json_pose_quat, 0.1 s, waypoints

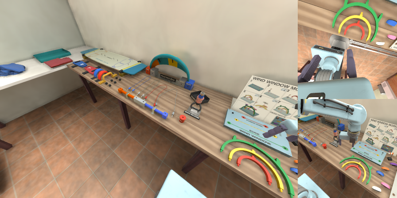R 458 -87 1096, 5 6 -100, 47 -88 -3, 72. Base. Camera 5 234 1459, 58 44 -69, 60 -80 0
{"arm": {"position": [0.458, -0.087, 1.096], "rotation": [0.025, -0.970, -0.241, -0.033], "gripper": 0.072}, "base": [0.000, 0.000, 0.000]}

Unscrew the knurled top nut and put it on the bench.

{"arm": {"position": [0.476, -0.050, 1.096], "gripper": 0.044}, "base": [0.000, 0.001, 0.000]}
